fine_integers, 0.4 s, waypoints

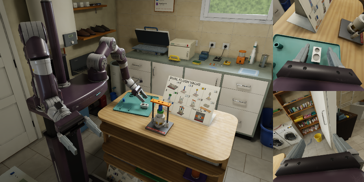R 447 -331 1277, 94 -16 -31, -20 -98 -10, 94. L 186 588 924, 72 11 -69, 15 -99 1, 60. Base. Camera 874 -706 1746, -45 77 -45, 86 50 -1
44697,-33120,127738,24864,-3376,18215,9400,18602,58831,92356,-28287,-2255,-12172,6015,0,0,0

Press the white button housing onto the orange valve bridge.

44676,-33154,127736,24869,-3397,18208,9400,18557,58834,91756,-28237,-2308,-12083,6015,14,-2,0
